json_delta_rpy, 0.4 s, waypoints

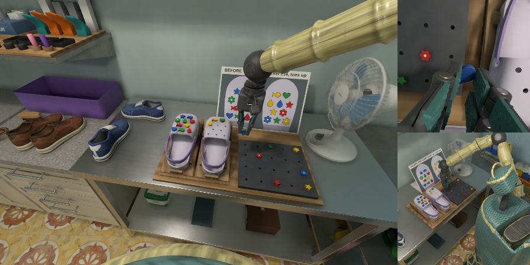R 665 68 180, 0 -1 -100, -1 100 -1, 16. Base. Camera 127 32 614, 68 29 -67, 39 -92 0

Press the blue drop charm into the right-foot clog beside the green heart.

{"arm": {"position": {"x": 28.1, "y": 94.9, "z": 11.5}, "rotation": {"roll": 0.1, "pitch": -0.1, "yaw": 28.8}, "grip": 0.10}}
